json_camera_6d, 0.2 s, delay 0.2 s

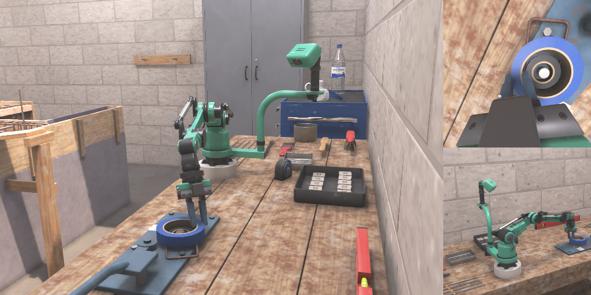R -54 175 986, 15 98 -9, -92 11 -38, 16. Camera 446, -2 -97 -23
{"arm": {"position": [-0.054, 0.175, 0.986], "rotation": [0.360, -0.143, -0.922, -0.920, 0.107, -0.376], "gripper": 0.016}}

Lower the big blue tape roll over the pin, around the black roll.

{"arm": {"position": [-0.054, 0.177, 0.986], "rotation": [0.358, -0.145, -0.922, -0.921, 0.108, -0.375], "gripper": 0.029}}
